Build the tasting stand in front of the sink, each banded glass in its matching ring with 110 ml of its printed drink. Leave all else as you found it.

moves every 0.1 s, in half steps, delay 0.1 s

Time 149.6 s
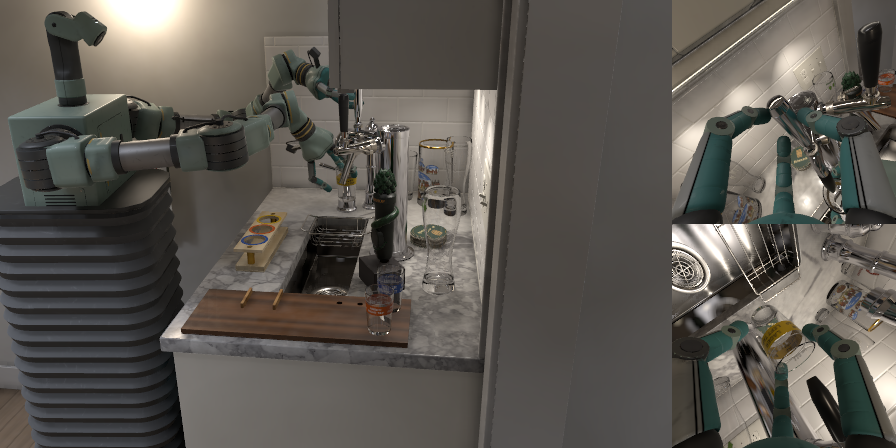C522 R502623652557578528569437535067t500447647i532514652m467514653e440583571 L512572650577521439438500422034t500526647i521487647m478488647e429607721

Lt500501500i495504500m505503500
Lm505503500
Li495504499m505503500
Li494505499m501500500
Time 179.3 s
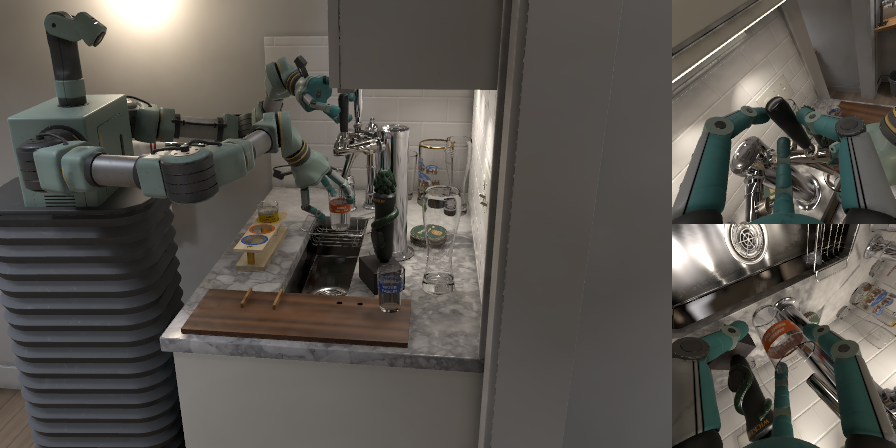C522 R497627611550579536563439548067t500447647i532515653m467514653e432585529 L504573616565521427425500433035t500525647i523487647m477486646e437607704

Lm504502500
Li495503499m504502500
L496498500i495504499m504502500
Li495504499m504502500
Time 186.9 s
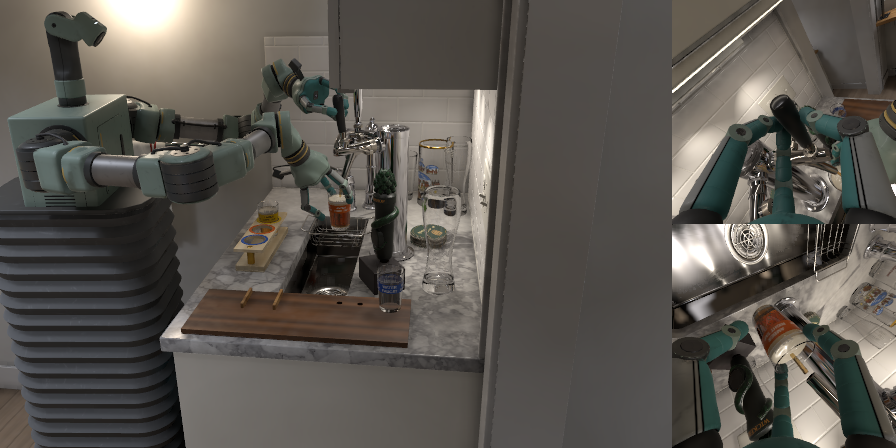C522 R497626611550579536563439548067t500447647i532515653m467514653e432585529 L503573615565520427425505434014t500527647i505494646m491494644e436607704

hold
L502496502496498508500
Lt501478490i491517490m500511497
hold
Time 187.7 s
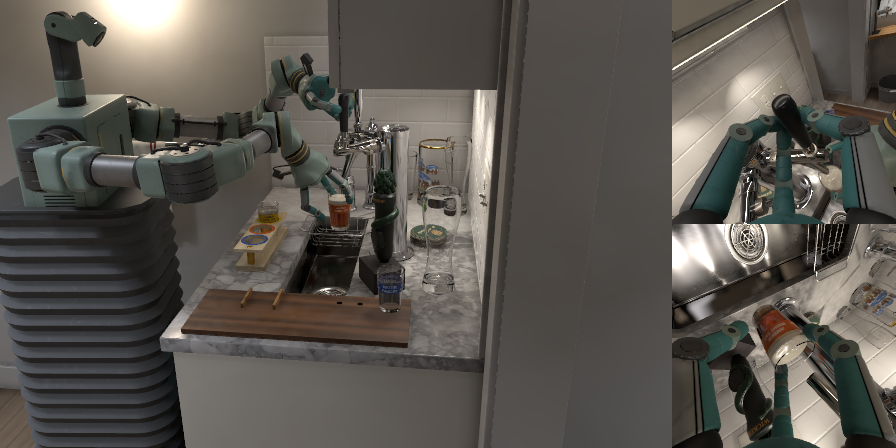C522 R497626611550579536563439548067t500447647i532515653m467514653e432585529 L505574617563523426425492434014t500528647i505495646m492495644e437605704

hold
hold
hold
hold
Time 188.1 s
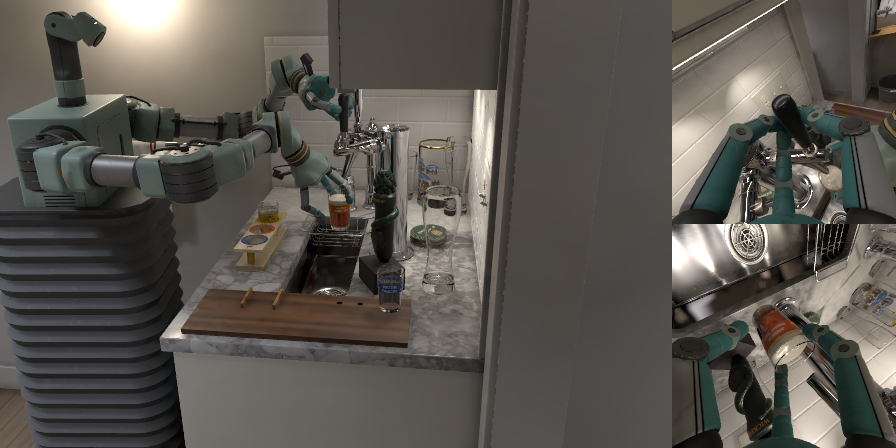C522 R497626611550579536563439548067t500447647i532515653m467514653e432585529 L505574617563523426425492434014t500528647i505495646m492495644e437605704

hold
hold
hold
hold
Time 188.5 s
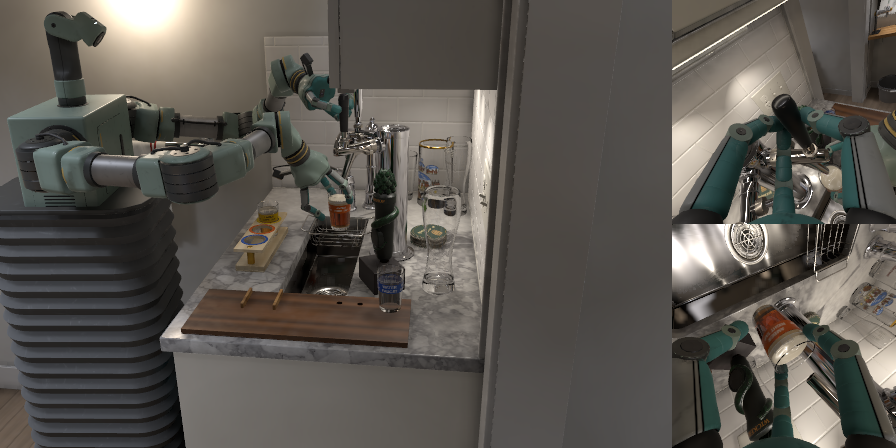C522 R497626611550579536563439548067t500447647i532515653m467514653e432585529 L505574617563523426425492434014t500528647i505495646m492495644e437605704

hold
hold
hold
hold
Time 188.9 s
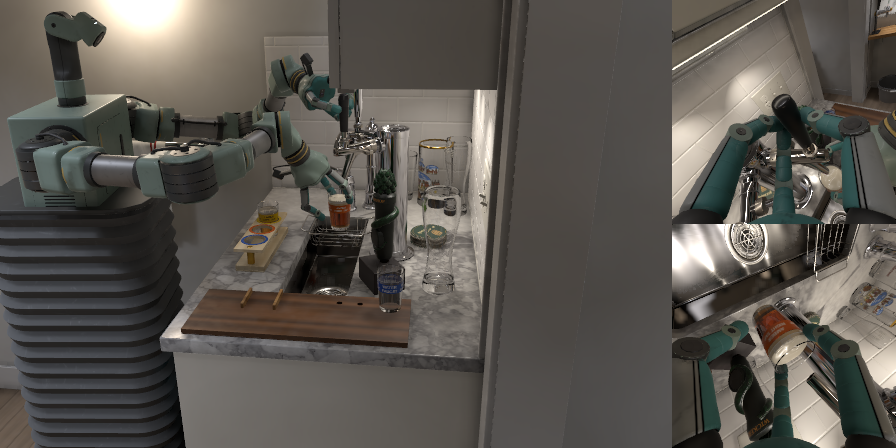C522 R497626611550579536563439548067t500447647i532515653m467514653e432585529 L505574617563523426425492434014t500528647i505495646m492495644e437605704

hold
L496498500500500500500
hold
hold
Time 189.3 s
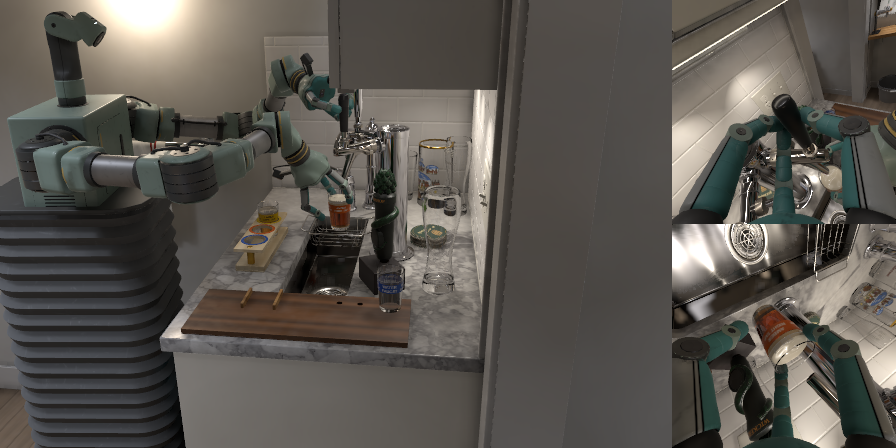C522 R497626611550579536563439548067t500447647i532515653m467514653e432585529 L505574617563523426425492434014t500528647i505495646m492495644e437605704

hold
Lt501479491i490514490m501509497
L498496500t500490496i495507496m501504499
L500496500t500501500i501500500m499500500
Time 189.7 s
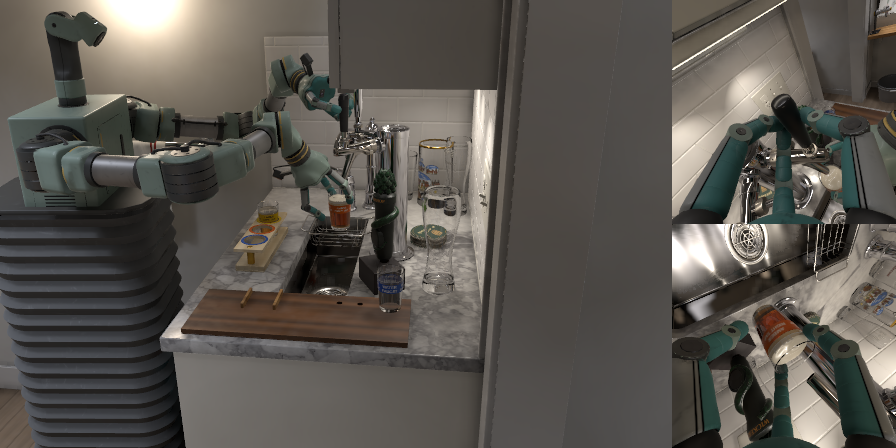C522 R497627611550579536563439548067t500447647i532515653m467514653e432585529 L505574617563523426425492434014t500528647i505495646m492495644e437605704

L502496500498498502500t500502500i501500500m498499500
Lt500502500i503499500m497499500
Lt500502500i504498500m496498501
Lt500507499i513494500m487493501
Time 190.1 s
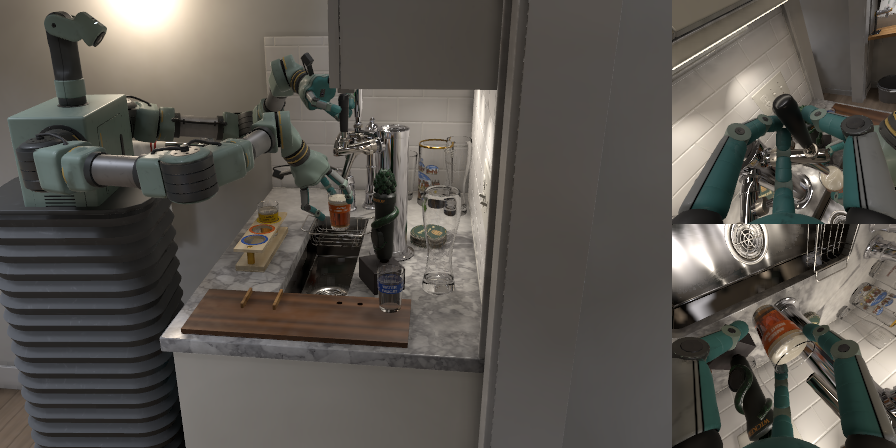C522 R497626611550579536563439548067t500447647i532515653m467514653e432585529 L505573617563523426425491434018t500532647i507494646m490494644e437605704

Lt500516499i524487500m480489502
Lt500513500m482490502
Lt500504500i514492500
Lt500496500m494497501
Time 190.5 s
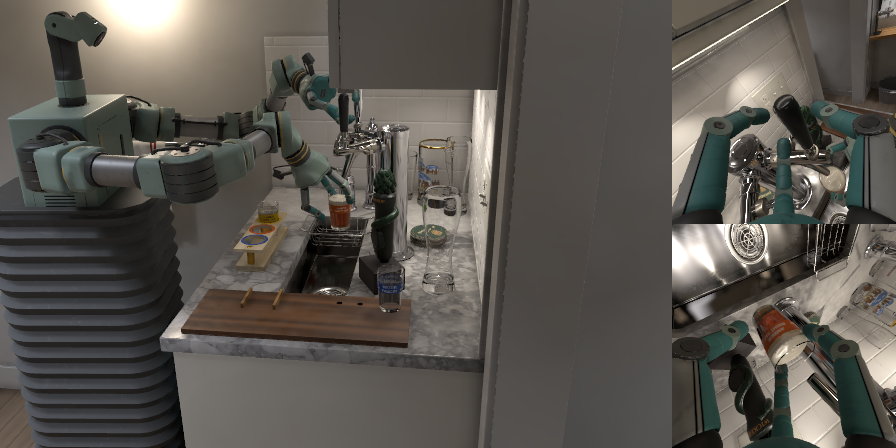C522 R497627611550579536563439548067t500447647i532515653m467514653e432585529 L506573617563523426426491434055t500545646i526484646m473484646e437605704

R490494494 Lt500493500i503499500
R478494486500502500500 Lt500494500
R462492479500504500500
R445492475500506500500
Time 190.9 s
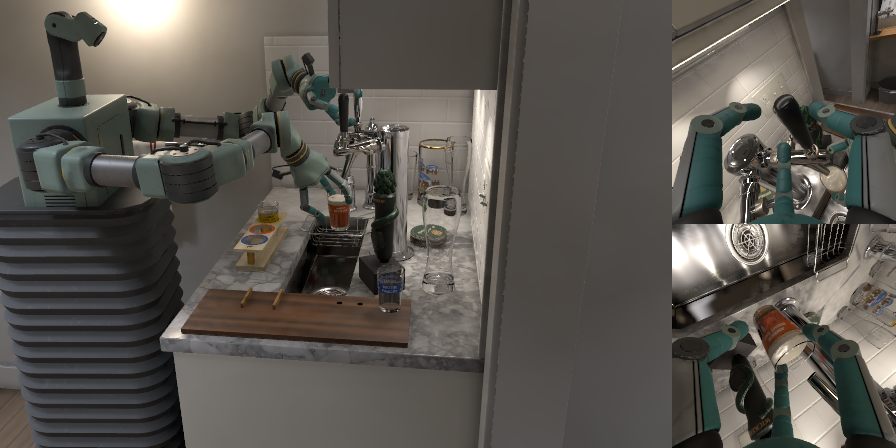C522 R496626610550579536563439548067t500447647i532515653m467514653e431584528 L506573617563523426426491434060t500539646i532481646m468482647e437605704

R428492481500508500500 L484494508502500498500
R412494498500510500500 L469490525502500496500
R402496520500512500500 L449482545504500492500
R399496542500512500500 L431476565504500490500
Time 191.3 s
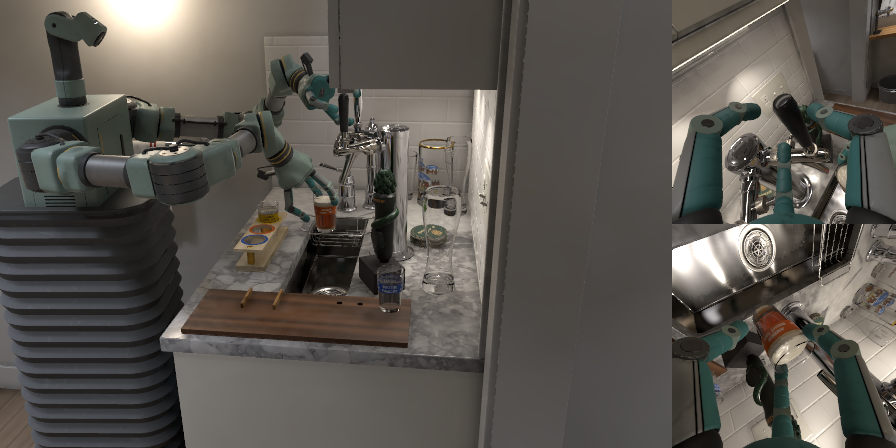C522 R489626607551579534564439546067t500447647i532515653m467514653e428582523 L505573617563523426426491434059t500538646i533481646m468482647e437605705

R399500558500512500500 L421474574506500488500
R401500568500510500500 L421476574506500488500
R401502570500510500500 L437480557
R403500570500512500500
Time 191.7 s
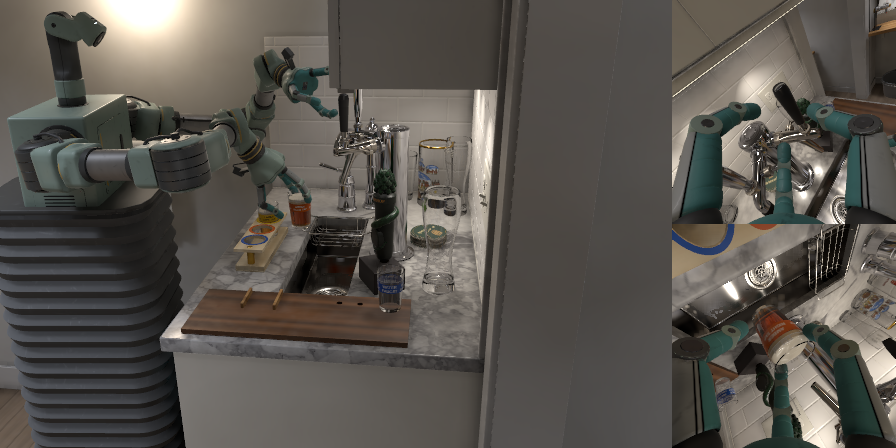C522 R471626614553579530567439541067t500447647i532515653m467514653e430578527 L493570628565521427425498433059t500538646i533481646m468482647e432605717

R405500566500512500500 L482492512
R409500564500512500500
R415504558500510500500
R425510552500508502500
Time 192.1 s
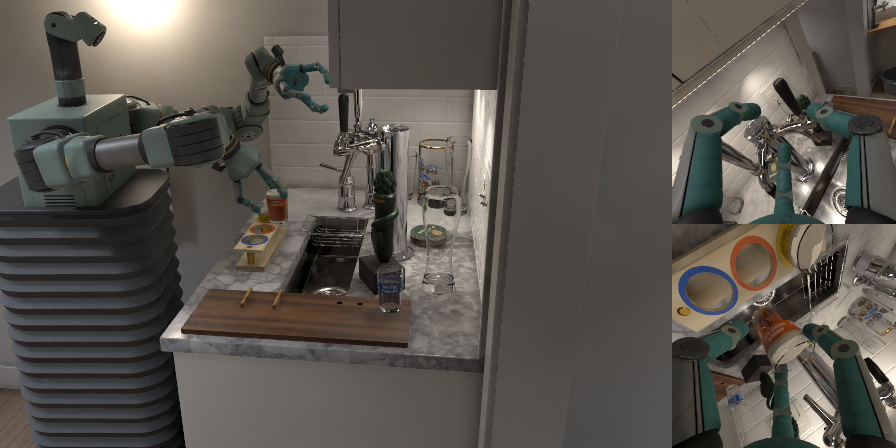C522 R458627624555579527569439538067t500447647i532515653m467514653e434570541 L489569632565521427425500433059t500538646i533481646m468482647e429604722

R441518537
R462528523
R478528510502502500500
hold
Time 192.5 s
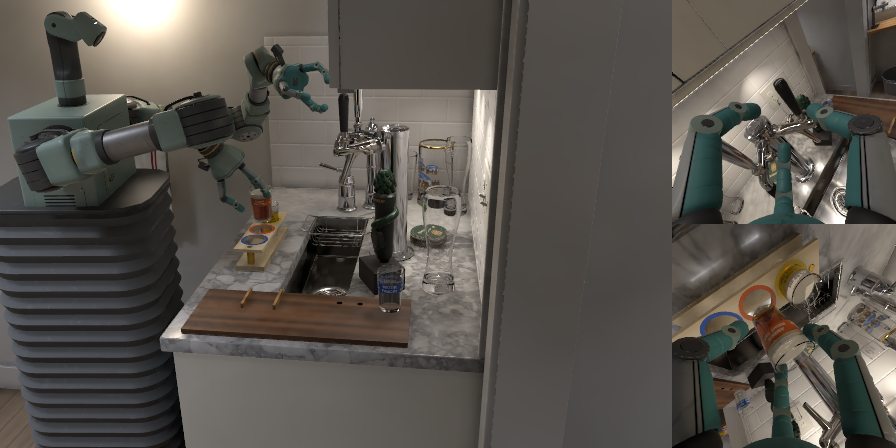C522 R447629632556579524571439535067t500447647i532515653m467514653e436566554 L489568633565521427425500434059t500538646i533481646m468482647e429604722

R496506498
hold
hold
hold
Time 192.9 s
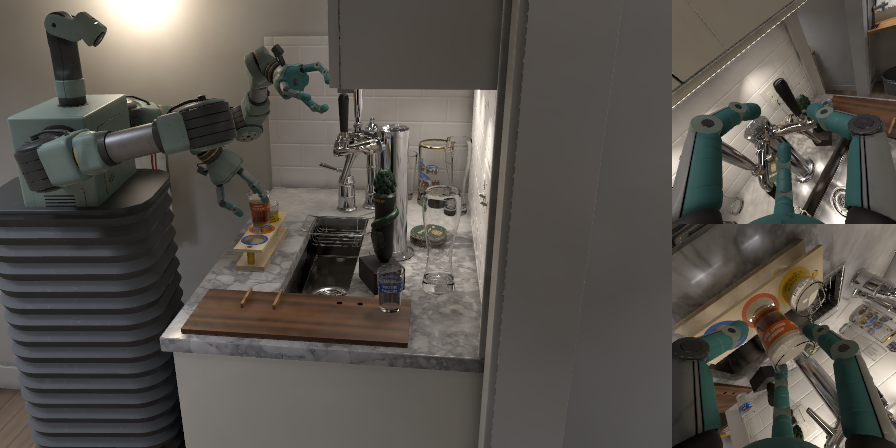C522 R446632633556579524572439534067t500447647i532515653m467514653e437568555 L489569632565521427425500434059t500538646i533481646m468482647e429604722

L496498498
hold
R498500498
R500508498
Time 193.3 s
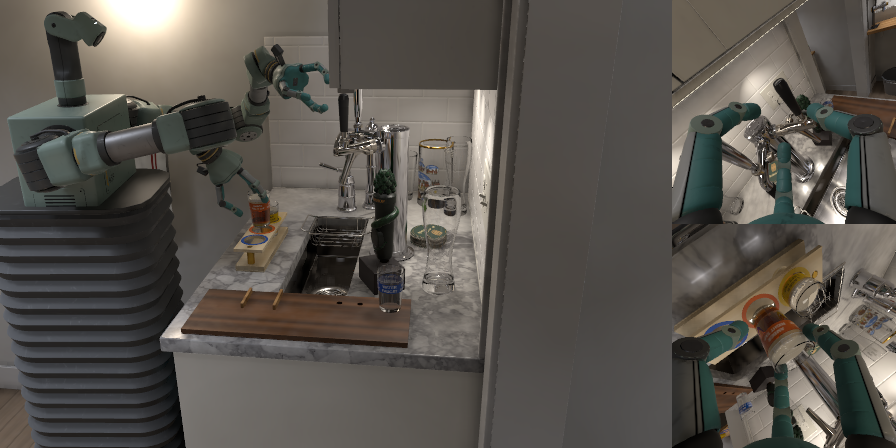C522 R446632633556579525572439534067t500447647i532515653m467514653e437568555 L489569633565521427425500434059t500538646i533481646m468482647e429604722

R502518496
R502530496
R500538496
R498544498
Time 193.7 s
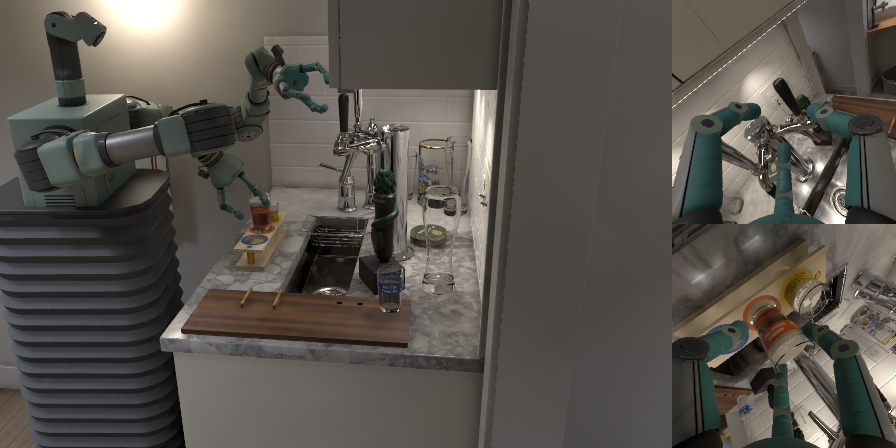C522 R446635633556579525572439534067t500447647i532515653m467514653e437570555 L489569632565521427425500434059t500538646i533481646m468482647e429604722

R496544498
R496540498
R496534498
R496528498
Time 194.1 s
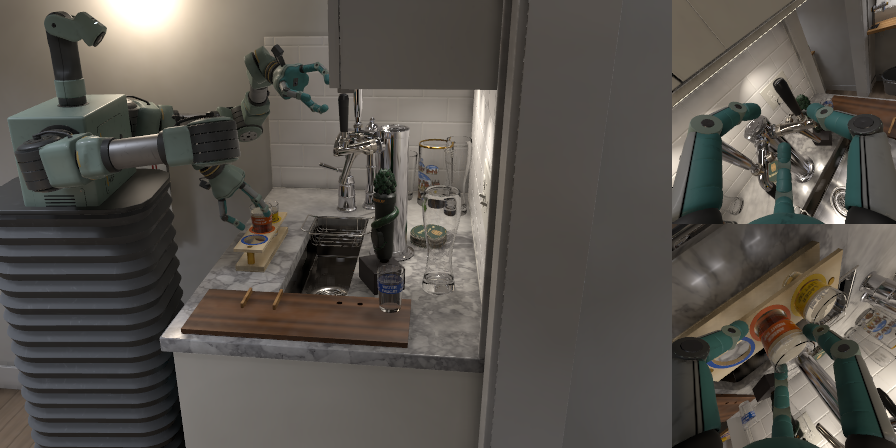C522 R447642633556579525572439534067t500447647i532515653m467514653e439577556 L489569632565521427425500434059t500538646i533481646m468482647e429604722

R498518498
R498510498
hold
hold
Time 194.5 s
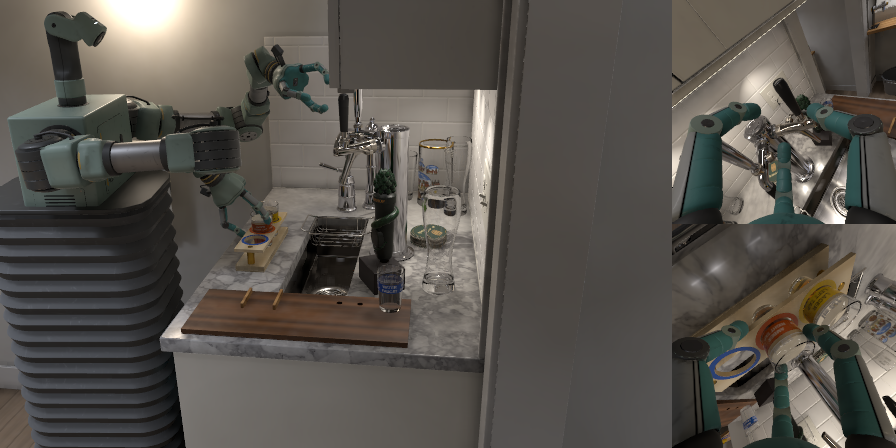C522 R447646633556579525572439534067t500447647i532515653m467514653e439581556 L489569632565521427425500434059t500538646i533481646m468482647e429604722

hold
hold
hold
Ri491499499m509499499 L492498512504498502500
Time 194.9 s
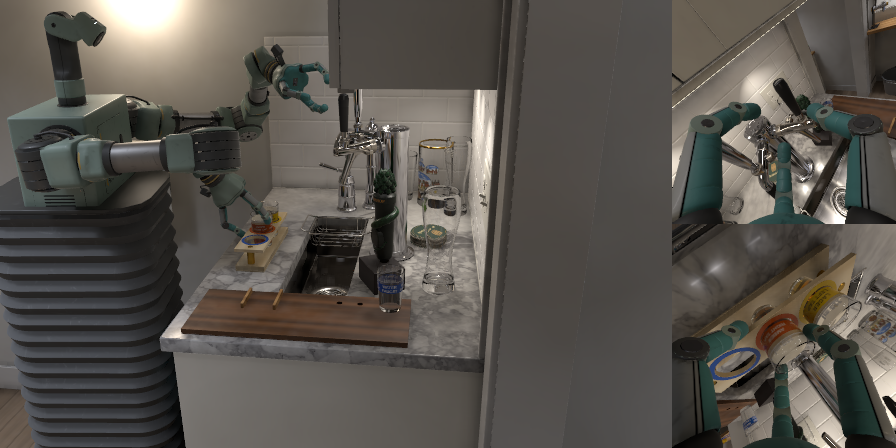C522 R447647633556579525571439534067t500447647i532515653m467514653e439581556 L489569633565521427425500434059t500538646i533481646m468482647e429604722

Ri498500500m502500500 L489500528510496504500
Rt500499500i501500500m499500500 L483500546514492508500
Rt500497500i502501499m498501499 L479502556516490510500
Rt500496500i502502499m497502499 L477504564518490514500
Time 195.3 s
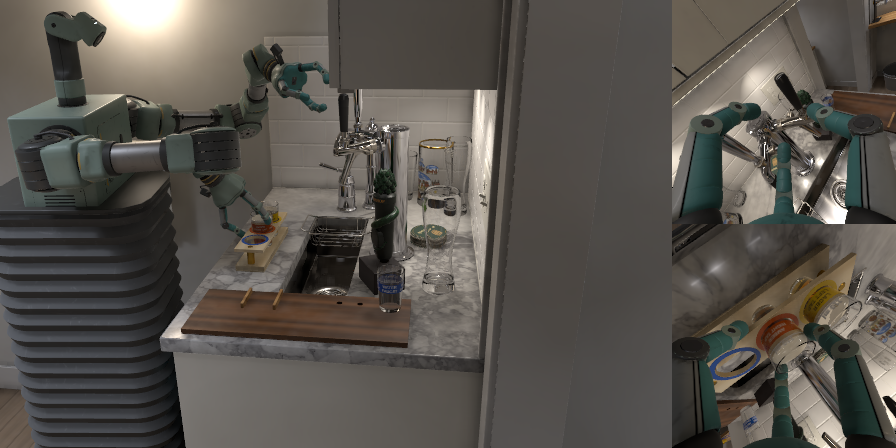C522 R447647633556579525571439534068t500447647i533515653m467515653e439581556 L488569635566523428426501433059t500538646i533481646m468482647e428602725

R496492498t500494500i503503498m497503498 L475504571520488514500
R488470494t500487500i509508496m492508496 L473506573522488516500
R480440490t500485500i515512495m486511495 L474508575524488516500
R476406486t500492500i511509496m489509496e484420488 L476508575524488516500
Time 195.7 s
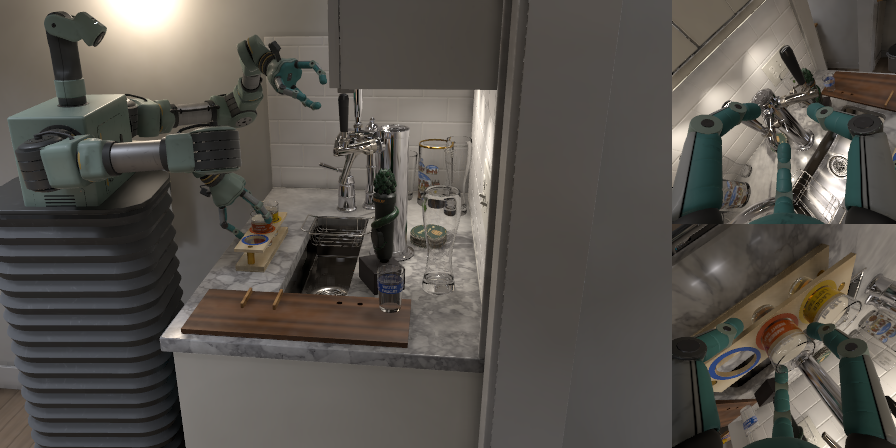C522 R446646633556579525572439534080t500439647i537519651m463518651e439580556 L485571647568536436431503428059t500538646i533481646m468482647e423595733

R480388480t500500499i505505498m494505498e477408472 L475510573522488516500
R497394454500504500500t500505500i500501499m499502499e471422441 L477512570522488514500
R514418422500506500500t500506499m501500499 L479516570522488516500
R532450391500508500500t500506500 L483520568522488516500
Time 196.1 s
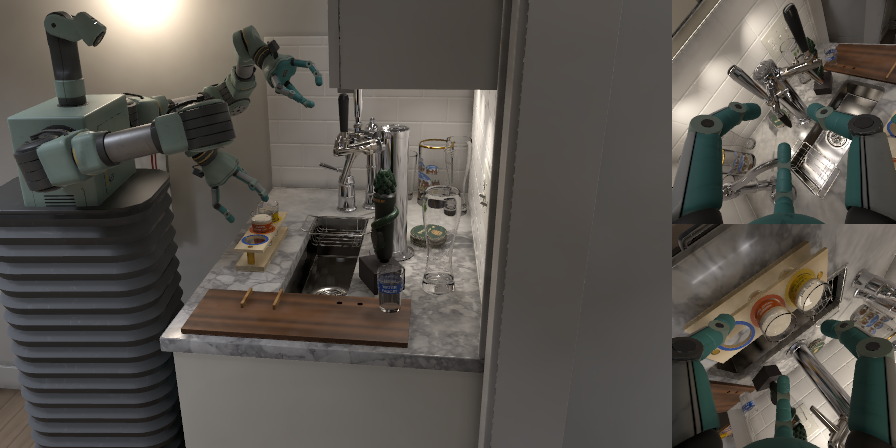C522 R444633631556579525571439534102t500432647i547527647m452526647e436566553 L482573658568548445435506425059t500538646i533481646m468482647e417588740

R543476375500510500500t500506500 L485522566522486516500e476480520
R547492369500510500500t500506500 L485524564524486516500
R551500369500512500500t500507500 L485526564524486514500
R555502371500512500500t500506500 L487530564522488514500
